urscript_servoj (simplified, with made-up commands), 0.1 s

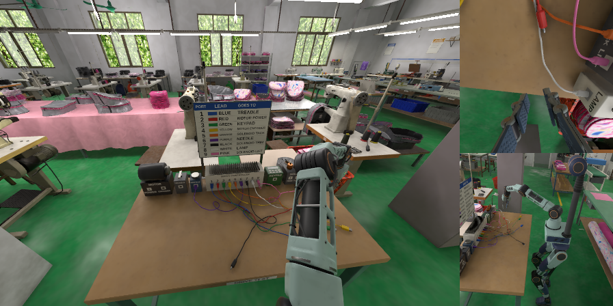R joints 23 67 -40 52 36 51 8, 589 -509 101, 16 -30 -94, 89 46 1, 30. Torso joints 364. Base. Head -6 32. Camera 9 126 722, 84 -9 -53, -10 -99 0
servoj([0.4058, 1.1762, -0.6996, 0.9148, 0.6355, 0.8947, 0.1396])
rq_move(200)
set_torso([0.364])
set_base([0.000, 0.000, 0.0000])
set_head([-0.1017, 0.5633])

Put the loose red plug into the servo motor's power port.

servoj([0.4019, 1.1730, -0.7006, 0.9216, 0.6350, 0.8905, 0.1391])
set_base([0.000, 0.010, -0.0001])
set_head([-0.1010, 0.5614])
